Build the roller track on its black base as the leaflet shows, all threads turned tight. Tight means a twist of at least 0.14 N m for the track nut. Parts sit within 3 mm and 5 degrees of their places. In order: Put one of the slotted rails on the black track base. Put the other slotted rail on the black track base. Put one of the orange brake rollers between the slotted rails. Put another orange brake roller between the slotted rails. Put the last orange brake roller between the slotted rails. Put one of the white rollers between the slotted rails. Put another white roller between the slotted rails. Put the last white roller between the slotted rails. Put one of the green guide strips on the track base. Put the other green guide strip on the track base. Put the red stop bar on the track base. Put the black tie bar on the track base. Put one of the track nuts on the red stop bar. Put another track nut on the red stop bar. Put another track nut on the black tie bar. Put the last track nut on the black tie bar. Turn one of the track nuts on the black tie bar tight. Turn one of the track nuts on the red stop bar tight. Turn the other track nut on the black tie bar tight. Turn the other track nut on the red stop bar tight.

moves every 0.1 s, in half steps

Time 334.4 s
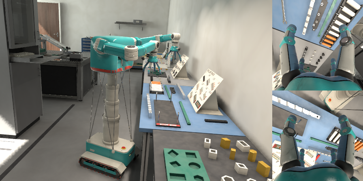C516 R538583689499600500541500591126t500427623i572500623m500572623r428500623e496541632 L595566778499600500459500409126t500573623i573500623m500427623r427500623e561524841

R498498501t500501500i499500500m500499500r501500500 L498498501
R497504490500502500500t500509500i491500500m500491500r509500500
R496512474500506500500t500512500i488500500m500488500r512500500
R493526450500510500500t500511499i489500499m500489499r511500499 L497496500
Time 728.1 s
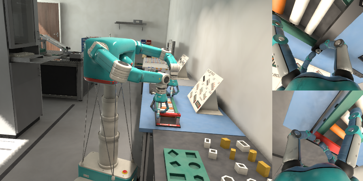C516 R544621561501600500598499481018t500484611i592500612m500515611r408500612e486553520 L578620661500600499402500520018t500516611i596500608m500484611r404500609e567551731

R498486501r496500497
R501466502r498500498
R513456501500492500500t500498500m500503500
R532466499500480500500i501500499
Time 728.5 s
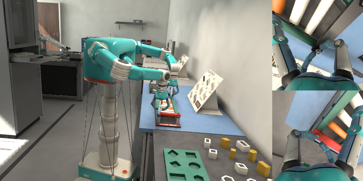C516 R545616561501600500599499483019t500484611i595500609m500516611r405500610e487550520 L578620661500600499402500520018t500516611i596500608m500484611r404500609e567551731

R549480499500470500500r497500497
R559490499500464500500r497500497
R562496500500462500500
R560498498498462501500r497500497
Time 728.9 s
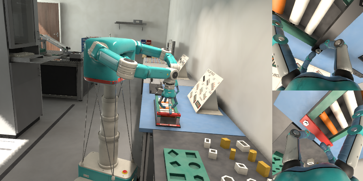C516 R557614560500600501600499508023t500482611i596500608m500518611r407500611e495550526 L578621661500600499402500520018t500516611i596500608m500484611r404500609e567551731

R560498498498464501500
R559498499500464500500
R549500499500470500500
R532504499499480498500
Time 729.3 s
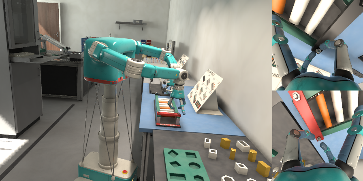C516 R570614560499600501595500533023t500482611i596500608m500518611r407500611e504550534 L578621661500600499402500520018t500516611i596500608m500484611r404500609e567551731

R516506501499488498500
R504502499
hold
hold
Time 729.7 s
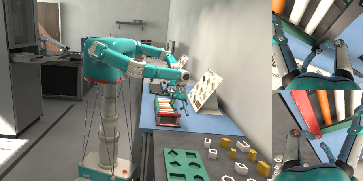C516 R573615560500600501593500538023t500482611i596500608m500518611r407500611e505551536 L578621661500600499402500520018t500516611i596500608m500484611r404500609e567551731

hold
R502510499 L500498503502500499500
R503524498502500499500
R502528499e502510506
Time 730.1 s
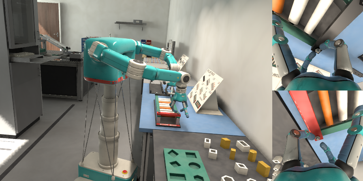C516 R573619559500600501593499538023t500482611i596500608m500518611r407500611e505552537 L578621661500600500402500520018t500516611i596500608m500484611r404500609e567551731

R500522500502496499500r497500497 L498496501500494500500
R498512501500480500500t500502499i499500501m500496498r497500498 L498496501500464500500
R498504501500460500500t500502500i501500500m500498500r497500497 L498498501500430500500
R498498501499450498500t500503499i499500501m500495498r498500498 L497498500500412500500
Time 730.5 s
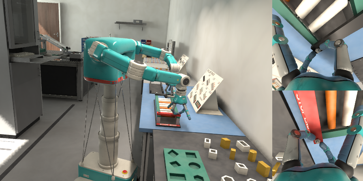C516 R573621559500600502583499555019t500484610i596500608m500516610r405500610e506553538 L578621661500600500401500485018t500516611i596500608m500484611r404500609e567552731

R498496501499448498500t500499501i501500500m500501501r498500498 L497498500500410500500
R497496500500448500500t500502499i498500502m500496498r501500500 L498496501500410500500
R497496500500448500500t500499501i499500500m500501501r499500499 L498498501500410500500
R498496501500450500500 L498498501500408500500
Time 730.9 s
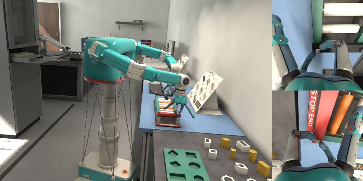C516 R573621559500600501556499583017t500484611i594500610m500514610r405500609e506553538 L578621661499600500432500427018t500516611i596500608m500484611r404500609e567554732

R500496500499452498500t500499501i502500498 L498498501500414500500
R498496501499470498500 L498502501500446500500
R497496500500490500500 L497506500
L497506500m500499500
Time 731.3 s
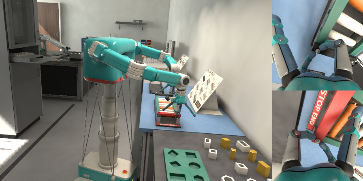C516 R573621559500600501540499592018t500484611i594500610m500516611r404500608e506553538 L578621661499600500459500409017t500515610i596500608m500484610r404500609e566556732

Ri503500497 L498506501t500501501
Lm500499501
Ri502500498 Lt500497501m500503501
hold
Lt500497501m500504501
Lt500497501m500504501
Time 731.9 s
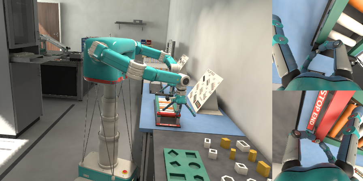C516 R573621559500600501540499591019t500484611i594500611m500516611r404500608e506553538 L578621661499600500459500409011t500512610i596500608m500487610r404500609e566556732

Lt500502501m500503501
Ri502500498 Lt500495496i498500502m500509494r501500501
Lt500488490i496500503m500518484r503500503
Lt500482485i495500504m500524476r506500505
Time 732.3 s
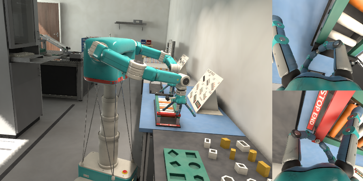C516 R573621559500600501540499591019t500484611i593500611m500516611r404500608e506553538 L579621661499600500459500409009t500511609i594500610m500489609r406500610e566556732

Ri502500498 L497504500500510500500t500483486i495500504r506500505
L498504501500528500500t500483486i495500504r506500504
L498504501500540500500i495500504m500525476r505500504
Ri502500498 L498504501500542500500i494500504r506500504
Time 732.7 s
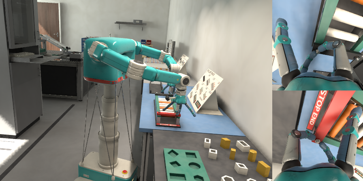C516 R573621559500600501540499591019t500484611i592500612m500516611r404500608e506553538 L578621661499600500442500418008t500511609i588500615m500489609r412500615e566555732

L498504501500532500500i494500504r506500504
Ri504500496 L498504501500518500500i494500503r504500502
Lt500483485i494500503r503500502
Li494500503r503500502
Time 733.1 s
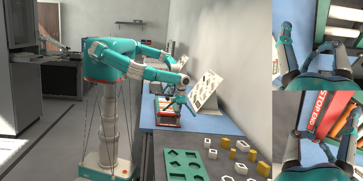C516 R573621559500600501540499591019t500484611i592500612m500516611r404500608e506553538 L578621661500600500434500424008t500511609i580500619m500489609r418500619e566555732

hold
R500500500 Lt500491493i499500501m500515489r501500500
L498502501t500500499i503500499m500501500r498500499
R498500501500498500500 Lt500502500m500499500
R498502501 L498500501t500503500m500497500
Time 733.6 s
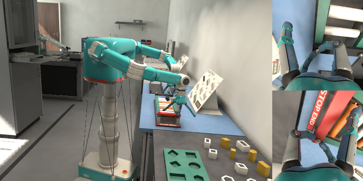C516 R573621559500600501540499592018t500484611i592500612m500516611r404500608e506553538 L579621661500600500434500425009t500512609i581500619m500489609r417500619e566555732

L498498501
R498502501 L498496501r501500500
R498504501m500501501 L498494501m500498501
Li501500499r498500498
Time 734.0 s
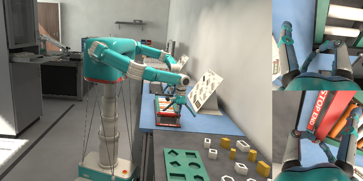C516 R573622559500600501540499592018t500484610i592500612m500515610r404500608e506553538 L578621661499600500434500425014t500514609i582500619m500486609r418500619e566555732

R498504501 Lt500501501i508500495r492500494
Rt500503501m500497501 L500496500t500502501i510500493m500499501r489500493
Rt500504501m500496501 Lt500502501i511500492m500499501r490500493
Lt500501501i508500494m500499501r493500495
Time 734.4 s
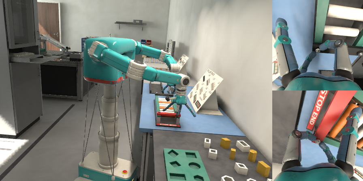C516 R573622559500600501540499592013t500487610i592500612m500513610r404500608e506553538 L578621661499600500433500425017t500516610i590500613m500485610r408500612e566554732

Rt500503501m500496501 Li505500496r496500497
Rt500499500m500500501 Lr498500498
Rt500506495i503500498m500489492r503500502 Li501500499
R497506500t500513489i501500500m500480482r504500504 Li502500498
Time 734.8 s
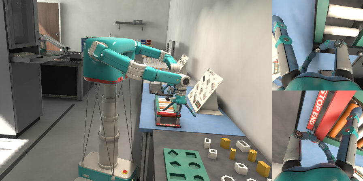C516 R573622559500600501540499592009t500488610i593500612m500511610r405500609e506553538 L578621661499600500433500425018t500516611i594500610m500484611r406500610e566554732

Rt500518485i497500502m500475475r505500504 Lr497500497
R497504500500504500500t500517486i494500505r505500504
R497504500500518500500i495500504r505500504
R497504500500532500500t500517485i497500502r506500504e499498498
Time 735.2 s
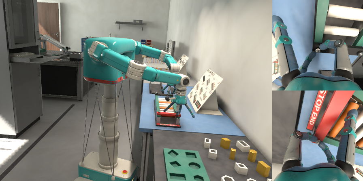C516 R573622559501600501545499589009t500489609i587500616m500511610r410500614e506554538 L578620661499600500433500425018t500516611i594500610m500484611r406500610e566554732

R497504500501542502500 Lr498500498
R497504500501546502500i498500501r506500504
R498504501500544500500i497500502r506500503
R498504501498538501500i497500502r506500503
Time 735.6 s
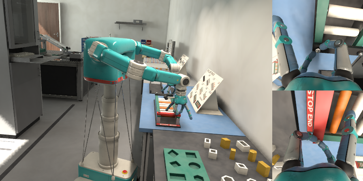C516 R573622559501600501569498572009t500489609i585500618m500511610r417500618e506553538 L578620661499600500433500425018t500516611i594500610m500484611r406500611e566554732

R498504501500524500500i497500502r506500503
Ri499500501r505500503
R498504501501504502500
hold
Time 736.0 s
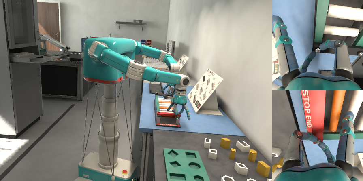C516 R573622559501600501576499565009t500489610i583500619m500511610r423500621e506553538 L578620661499600500433500425018t500516611i594500610m500484611r406500611e566554732

Ri502500499r502500501
Rt500513489i501500499m500479482r501500500
Rt500505497m500492495r499500500
R498502501t500499500i499500500m500501500
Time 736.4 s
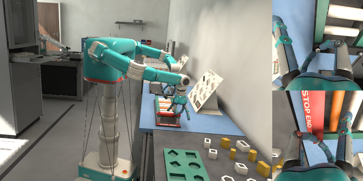C516 R573622559500600502576499565009t500489610i581500620m500511610r423500622e506553538 L578620661499600500433500425018t500516611i594500610m500484611r406500611e566554732

R496500501t500498500i501500499m500502500
R496498501t500497500m500503500
hold
R498496501t500498500
R500494500m500502501
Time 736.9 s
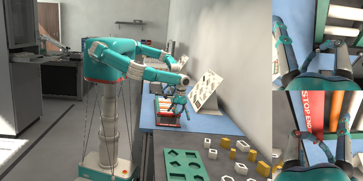C516 R573622559500600502577499564014t500486609i579500621m500514610r423500622e506553538 L579621661499600500433500425018t500516611i594500610m500484611r406500611e566554732

hold
R498494501t500499501i510500493r493500496
Ri510500494r488500492
Ri514500490m500501501r489500493
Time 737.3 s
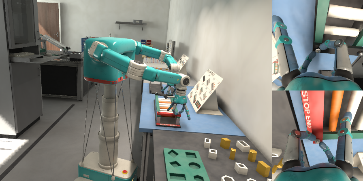C516 R573621559500600502577499564017t500485610i583500619m500515610r418500619e506553538 L579621661499600500433500425018t500516611i594500610m500484611r406500611e566554732

Rt500499501i509500493r490500493
R500494500i505500496r491500493 L497494500
R497480500i506500495 L497480500
R496462498r495500496 L498462504
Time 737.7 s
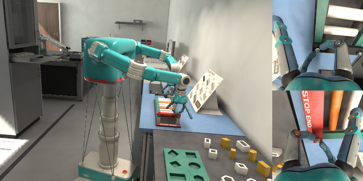C516 R573620559500600502577499564018t500484611i592500612m500516611r406500611e506552537 L578619661499600500433500426018t500516611i594500610m500484611r406500611e567554732

R486442488 L496442518
R475428479 L492428533
R464422467i501500499e464454454 L491424549
R458424459 L492424558
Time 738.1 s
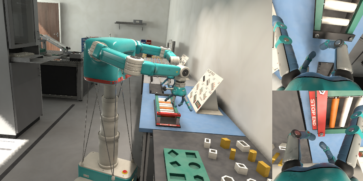C516 R569606555500600501577499564018t500484611i596500609m500516611r403500608e501545530 L578605668500600500433500426018t500516611i594500610m500484611r406500611e566546739

R455428459500500500500 L491430559
R458436463 L492436553
R469450471 L492450540500500500500
R479466481 L496466528
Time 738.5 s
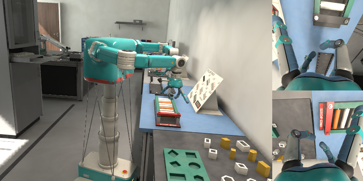C516 R560593547500600502577499564018t500484611i596500609m500516611r404500608e492538522 L576593679500600500433500426018t500516611i594500610m500484611r406500611e563537750

R489482491 L498482514
L498492504
hold
hold
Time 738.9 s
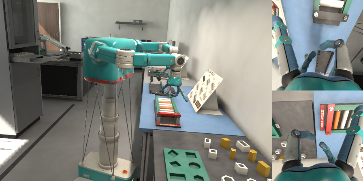C516 R559591546500600502577499564018t500484611i596500609m500516611r404500608e491537521 L576590681500600500433500426018t500516611i594500610m500484611r406500611e562536752

R498496501
hold
hold
hold
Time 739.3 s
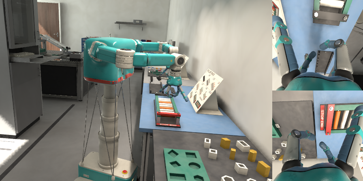C516 R559591546500600502577499564018t500484611i596500609m500516611r404500608e491537521 L576590681500600500433500426018t500516611i594500610m500484611r406500611e562536752

hold
hold
hold
hold
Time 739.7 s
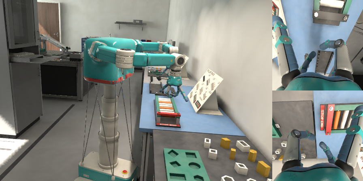C516 R559591546500600502577499564018t500484611i596500609m500516611r404500608e491537521 L576591681500600500433500426018t500516611i594500610m500484611r406500611e562536752

done
